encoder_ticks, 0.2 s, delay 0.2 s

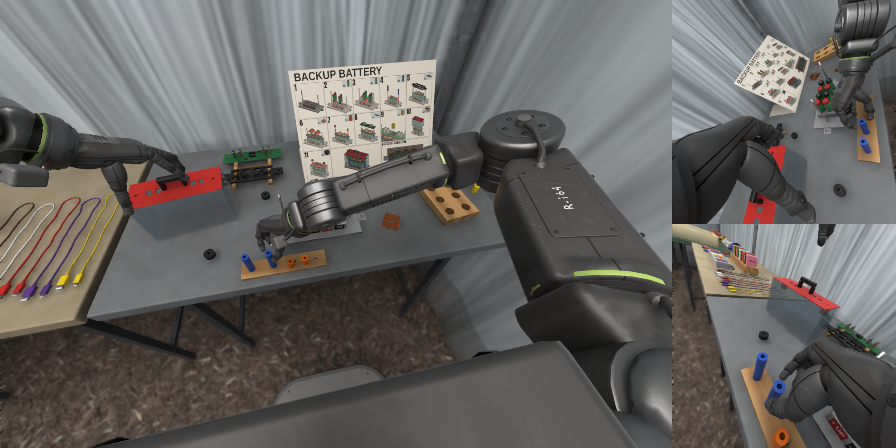R joints 91 26 -106 118 54 -41 78, 408 81 65, -23 29 -93, 79 61 0, 16, tips 13 19 104, 13 60 105, 5 36 62, -8 34 55, -18 32 50. L joints 135 70 -123 118 107 -55 0, 461 230 227, 0 0 -100, -71 70 0, 81, tips 13 10 103, 18 -89 104, 3 -90 105, -11 -90 102, -24 -88 86. Torso joints 625. Base. Camera 127 -13 507, 59 -12 -80, -19 -98 0
3082,2349,839,3388,2667,1584,2934,16,13,19,104,13,60,105,5,36,62,-8,34,55,-18,32,50,3586,2846,650,3395,3271,1421,2043,81,13,10,103,18,-89,104,3,-90,105,-11,-90,102,-24,-88,86,625,0,0,2048

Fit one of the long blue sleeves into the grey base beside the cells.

3082,2349,839,3388,2667,1584,2934,8,13,26,104,13,54,105,5,36,63,-8,34,55,-18,32,50,3586,2846,650,3395,3271,1421,2043,81,13,10,103,18,-89,104,3,-90,105,-11,-90,102,-24,-88,86,625,0,0,2048
